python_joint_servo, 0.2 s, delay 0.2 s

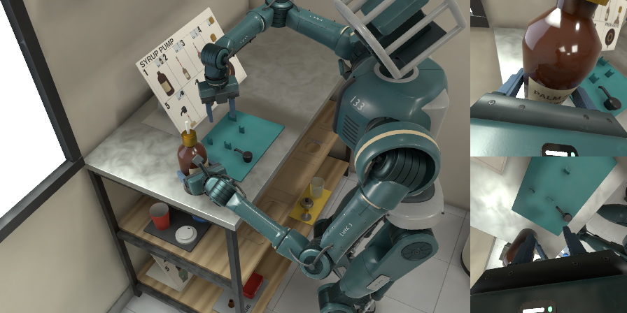R joints 102 37 -97 96 -80 90 131, 479 -154 189, -1 0 -100, -95 -30 1, 56. L joints 29 13 -35 89 -121 43 -33, 561 -38 78, 50 -79 -35, -85 -53 0, 85. Torso joints 420. Base. Camera 311 1024 1140, 8 -72 -69, -100 -5 -7
right.servo_j([1.787, 0.637, -1.700, 1.667, -1.396, 1.562, 2.287])
right.gripper.move(0.056)
left.servo_j([0.504, 0.224, -0.605, 1.557, -2.113, 0.749, -0.576])
left.gripper.move(0.085)
torso.move(0.420)
base.move(0.000, 0.000, 0.000)

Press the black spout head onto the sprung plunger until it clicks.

right.servo_j([1.668, 0.715, -1.807, 1.929, -1.552, 1.387, 2.368])
left.servo_j([0.505, 0.224, -0.605, 1.557, -2.115, 0.750, -0.574])
left.gripper.move(0.075)
